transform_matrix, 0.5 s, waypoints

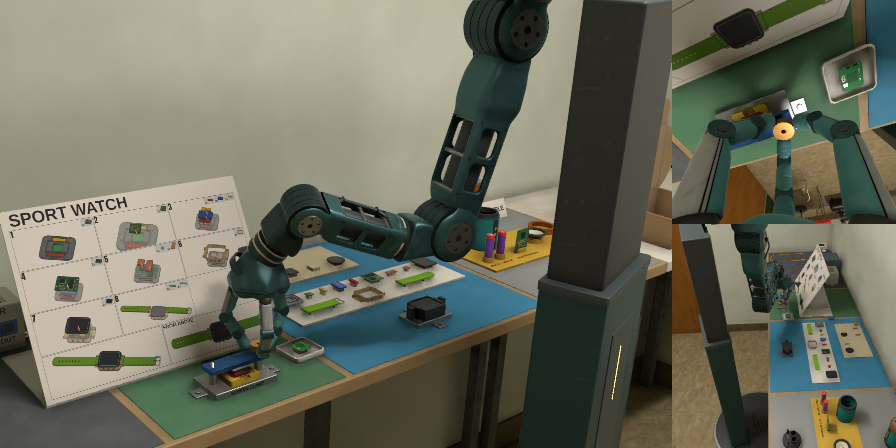R 311 323 57, -1 -1 -100, -92 -39 1, 26, tips 0 -21 152, 18 11 152, -18 10 152. Base. Camera -474 1323 694, 51 -80 -32, -83 -56 5
matrix: 0.393 -0.919 -0.008 0.311 -0.919 -0.393 -0.010 0.323 0.006 0.011 -1.000 0.057; gripper: 0.026; thumb: 0.000 -0.021 0.152; index: 0.018 0.011 0.152; middle: -0.018 0.010 0.152
base: 0.000 0.000 0.000

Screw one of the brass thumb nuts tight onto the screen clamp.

matrix: -0.175 -0.985 -0.001 0.311 -0.985 0.175 -0.005 0.324 0.005 0.000 -1.000 0.057; gripper: 0.006; thumb: 0.000 -0.016 0.149; index: 0.011 0.007 0.149; middle: -0.010 0.006 0.148
